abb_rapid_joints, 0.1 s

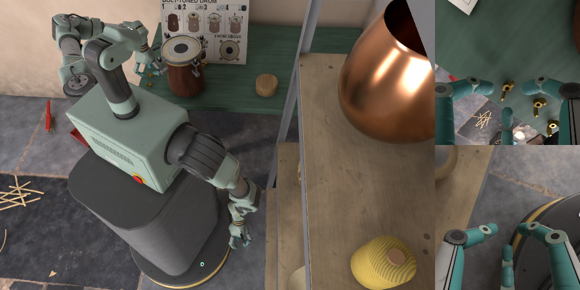R joints 17 19 -109 38 -134 46 117, 88 -314 333, -34 -25 -91, -28 95 -15, 36, tips 0 -26 146, 22 13 147, -22 13 147. L joints 90 62 -116 93 -114 75 -71, 470 422 786, 1 1 -100, 13 -99 -1, 43, tips 0 30 133, 26 -15 132, -25 -15 132. Torso joints 338. Base. Camera -249 -478 1839, 43 31 -85, 53 -85 -4
T_ROB_R: MoveAbsJ [16.9,19.4,-108.8,38.5,-134.0,46.4,116.9], vmax, fine, tool0;
T_ROB_R: g_MoveTo 35.6;
T_ROB_R: Set_thumb [0.0,-25.7,146.4];
T_ROB_R: Set_index [22.3,12.9,146.7];
T_ROB_R: Set_middle [-22.5,12.9,146.7];
T_ROB_L: MoveAbsJ [89.7,61.6,-115.9,93.0,-113.5,75.1,-71.2], vmax, fine, tool0;
T_ROB_L: g_MoveTo 43.4;
T_ROB_L: Set_thumb [0.0,29.7,132.8];
T_ROB_L: Set_index [26.0,-14.7,132.2];
T_ROB_L: Set_middle [-25.4,-15.1,132.1];
Set_torso [337.8];
Set_base [0.0,0.0,0.0];

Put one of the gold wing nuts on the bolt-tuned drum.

T_ROB_R: g_MoveTo 35.8;
T_ROB_R: Set_thumb [0.0,-25.7,147.0];
T_ROB_R: Set_index [23.0,13.0,146.6];
T_ROB_R: Set_middle [-22.0,13.0,146.6];
T_ROB_L: MoveAbsJ [88.6,61.4,-115.6,91.6,-112.3,74.2,-72.4], vmax, fine, tool0;
T_ROB_L: g_MoveTo 33.5;
T_ROB_L: Set_thumb [0.0,20.7,132.8];
T_ROB_L: Set_index [19.0,-10.7,133.2];
T_ROB_L: Set_middle [-18.4,-11.1,133.1];
Set_base [0.0,-0.1,0.0];
